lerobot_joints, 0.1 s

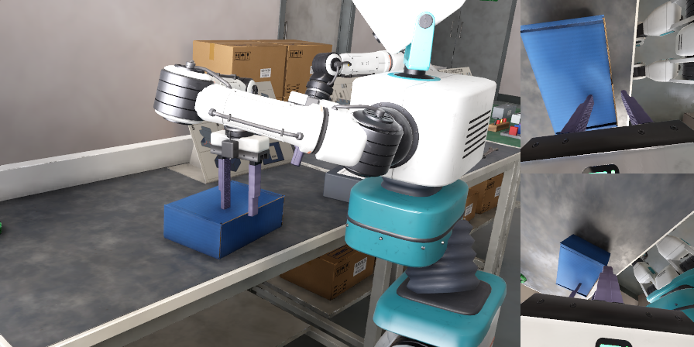R joints 110 54 -100 123 -68 66 -42, 371 -104 962, 2 42 -91, -95 -28 -14, 0. L joints 103 34 -102 112 102 -83 -15, 387 116 896, -6 0 -100, -100 1 6, 66. Torso joints 311. Base. Camera -281 1077 1350, 52 -80 -30, -83 -56 7
{"right_j1.pos": 109.7, "right_j2.pos": 54.5, "right_j3.pos": -100.0, "right_j4.pos": 123.5, "right_j5.pos": -68.2, "right_j6.pos": 65.8, "right_j7.pos": -42.1, "right_grip.pos": 0, "left_j1.pos": 103.2, "left_j2.pos": 34.4, "left_j3.pos": -101.7, "left_j4.pos": 112.2, "left_j5.pos": 101.9, "left_j6.pos": -82.9, "left_j7.pos": -15.0, "left_grip.pos": 52, "t1.pos": 311.1, "forward.pos": 0.0, "left.pos": 0.0, "turn_left.pos": 0.0}

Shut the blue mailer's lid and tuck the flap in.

{"right_j1.pos": 109.9, "right_j2.pos": 69.3, "right_j3.pos": -98.6, "right_j4.pos": 131.6, "right_j5.pos": -67.4, "right_j6.pos": 65.0, "right_j7.pos": -49.7, "right_grip.pos": 31, "left_j1.pos": 105.6, "left_j2.pos": 35.0, "left_j3.pos": -100.4, "left_j4.pos": 109.5, "left_j5.pos": 106.7, "left_j6.pos": -84.6, "left_j7.pos": -13.3, "left_grip.pos": 25, "t1.pos": 311.8, "forward.pos": 0.0, "left.pos": 0.0, "turn_left.pos": 0.0}
